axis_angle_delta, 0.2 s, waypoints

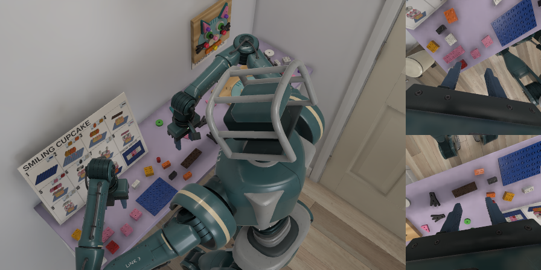R 350 -31 158, 0 1 -100, 9 100 1, 50. L 337 302 177, -1 0 -100, -70 -71 0, 50. Base. Camera -244 543 1322, 39 -44 -81, -74 -67 0

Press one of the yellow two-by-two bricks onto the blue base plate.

right position: -2.1 -1.4 -5.6; rotation: -0.05 -0.02 -1.00 1.5
left position: 2.2 -5.0 -2.7; rotation: -0.01 -0.01 -1.00 17.9
base: 0.0 0.0 0.0
